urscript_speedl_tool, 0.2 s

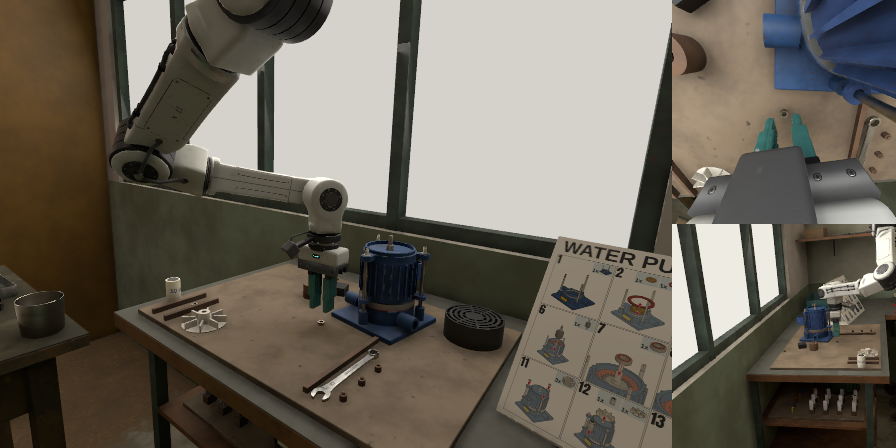R -18 318 741, 0 100 0, 83 0 -55, 23. Base. Camera 378, 1 20 98, 100 -4 0

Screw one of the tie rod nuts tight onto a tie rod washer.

speedl(in_tool([-0.002, 0.002, 0.018, 0.00, -0.02, -0.05]), a=5)
rq_move(191)
set_base([0.000, 0.000, 0.00])
